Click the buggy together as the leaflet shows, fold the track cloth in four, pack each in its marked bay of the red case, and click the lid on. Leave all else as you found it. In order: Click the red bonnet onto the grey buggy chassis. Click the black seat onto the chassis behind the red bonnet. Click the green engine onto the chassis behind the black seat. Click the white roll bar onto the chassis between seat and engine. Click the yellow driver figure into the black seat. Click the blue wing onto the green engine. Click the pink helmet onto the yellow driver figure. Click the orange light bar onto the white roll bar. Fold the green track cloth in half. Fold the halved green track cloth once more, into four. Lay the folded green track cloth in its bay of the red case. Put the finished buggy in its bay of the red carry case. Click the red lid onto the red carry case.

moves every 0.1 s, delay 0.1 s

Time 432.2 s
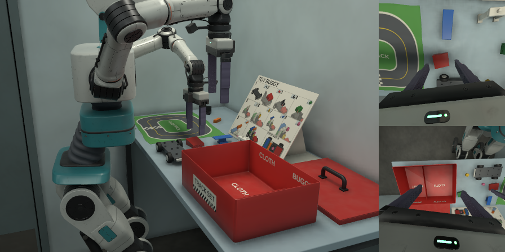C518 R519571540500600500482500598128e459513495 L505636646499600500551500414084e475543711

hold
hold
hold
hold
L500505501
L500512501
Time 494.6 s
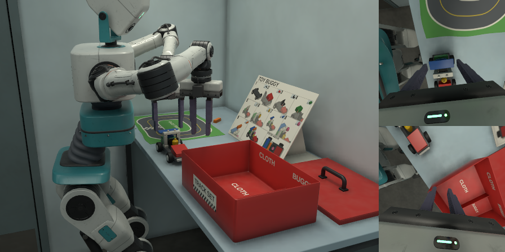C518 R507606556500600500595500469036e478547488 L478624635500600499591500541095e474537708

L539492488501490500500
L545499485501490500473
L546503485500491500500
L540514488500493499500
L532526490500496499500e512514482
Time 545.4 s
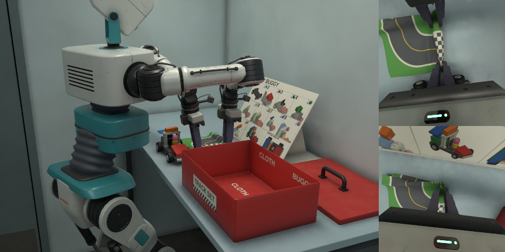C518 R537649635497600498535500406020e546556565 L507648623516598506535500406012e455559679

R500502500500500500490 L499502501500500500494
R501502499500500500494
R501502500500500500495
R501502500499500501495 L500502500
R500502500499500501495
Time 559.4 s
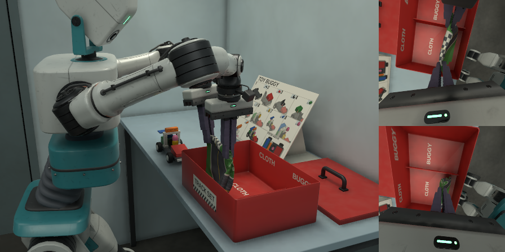C518 R528613519502600505407503463004e500532447 L517613548514598488425503434006e479553626

R528526510501501497500 L527526511502496497500
R527527510502500496500 L526527511502496497500
R526528510502500496500 L526528511502496497500
R526528510 L525528511501496497500
R526528510501500497500 L525528511501495497500
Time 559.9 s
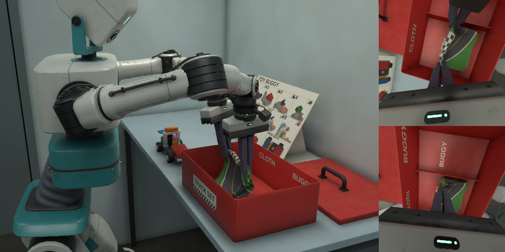C518 R543628524506600507407508463004e506542455 L531628554520598492431508428006e481560625

R526528510501500496500 L526528511502495497500
R525527509 L525528511502495497500
R523525508501501498500 L522525510502495498500
R520521507501501498500 L519521509501495499500
R514514504 L514514506501496499500
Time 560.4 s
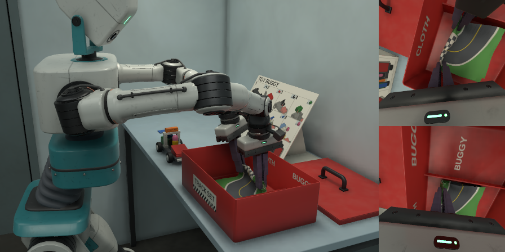C518 R555643529510599508408512463005e509552464 L543642558523597496437512423006e482567620

R509508502 L508509504501497499500
R505504501 L504504503
hold
R501502499500500499500
R501502498
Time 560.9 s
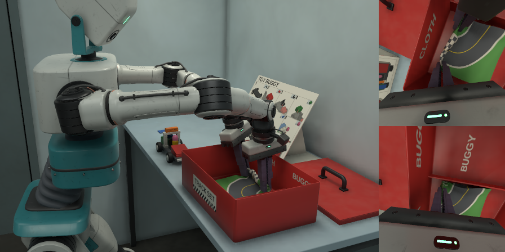C518 R557644530511599509408514463005e510554466 L546644559524597497439513422006e483569619

hold
R501502498500501500531 L500501501500499500529
L500500502
R501501499 L500499502
R501500499 L501498500
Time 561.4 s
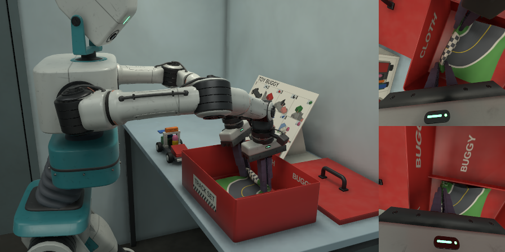C518 R557644530511599509408514463005e510554465 L546644560524597497440513421035e482569620

R501498500 L501496498
R500493500 L500493498
R499487500500500500500 L498488499
R497480500 L497481499
R496474499 L497474498
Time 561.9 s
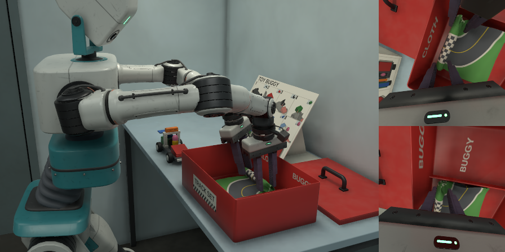C518 R557639530511599509408514464036e509551464 L545639559524597497440513421035e482566620

R495468498499500501500 L495468498500500501500
R492464497498500503500 L492464497499500503500
R490459496498500506500e495478501 L490459496498500506500
R489455495497500508500e495479505 L489455495497500507500
R489458496497500507500 L489458495497500507500
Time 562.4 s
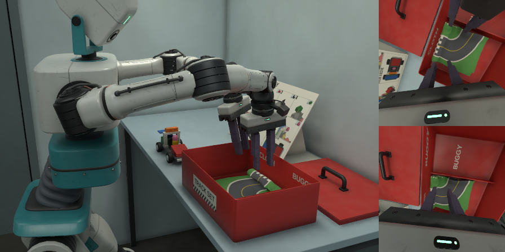C518 R552618528504600505407506463036e507540463 L541617557518598494439506421035e482556620

R491466497498500505500 L491466496498500506500
R494477498499500503500 L494477497
R496486499499500502500 L496486498500500501500
R498493500 L498494499500500501500
hold
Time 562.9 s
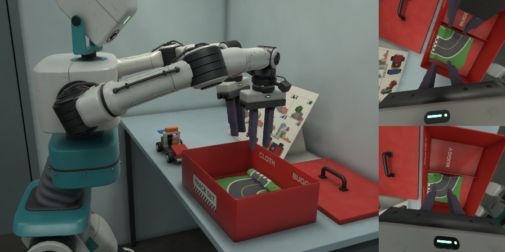C518 R549606527498600503407500463036e505536465 L537606556512599493439501421035e482550619

hold
hold
R500495499 L496500505499496500540
R498490496500499500500 L490500512499491500540
R491488487500498500500 L483500520499484501540
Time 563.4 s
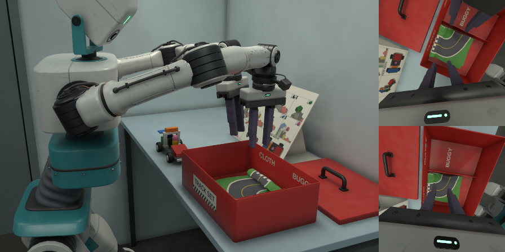C518 R549604526498600503407500463036e505535464 L536606559512599492444501417040e481551622

R482490475500497500500 L477500526499476502540
R476494466500496500500 L475500529499471502533
R473498461499495500500 L475500528499468502500
R472500459499494500500 L477501527498467503500e482496523
R471500459499494500500 L478501525498467503500
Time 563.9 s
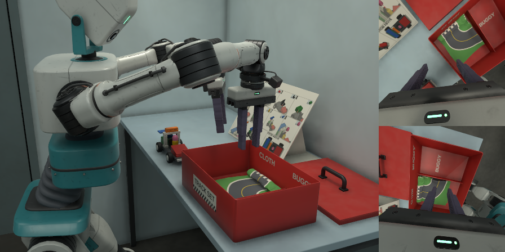C518 R536601508499600503411501455036e498532442 L523606574512599496495497400094e471550637

R471500459499493500500 L479500523498467502500
R471501459499493501500 L480500523498466502500
R471501459499493501500 L480500523498466503500
R472500459499493500500e472509462 L480501522498467503500
R471500459499493500500e469510464 L480501522499467503500
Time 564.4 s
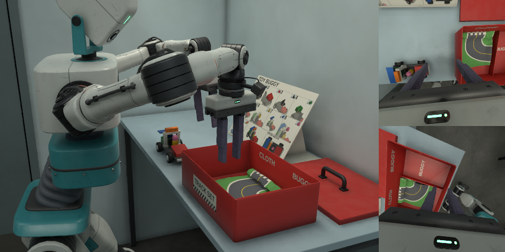C518 R520601486500600502417501444036e484535419 L512606587510600500556494417094e462549647

R471500459499494501500 L481500522499467503500
R471501459499494501500 L481499521498467502500
R472501460499494500500 L480500522498467502500
R475503464498496500500 L479500523498467502500e476498514
R479507470498497501500 L478500523498467502500
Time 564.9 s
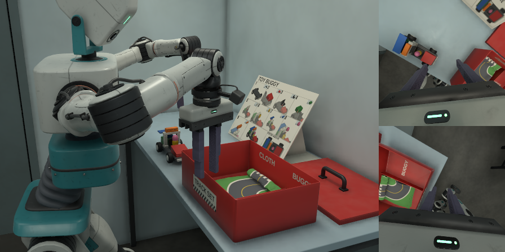C518 R504602465501600501424502436036e465548401 L501606599505600501594495467094e450550656

R487511481499498501500 L477501525499467502500
R495511492 L476501527499467503500
R499507499499499501500 L473503530498467503500
L472508531498469502500
L476520526499479501500
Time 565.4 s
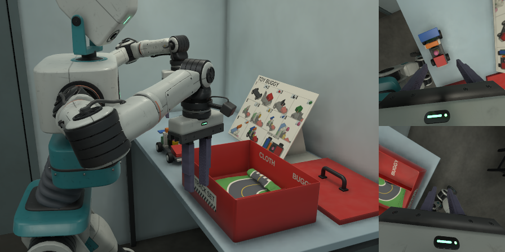C518 R501606460500600500425500433036e460553399 L487608615501600500596499529094e431553664

L484530518500490501500
L492528509
L497519503
L500509500
L500502500500500500500
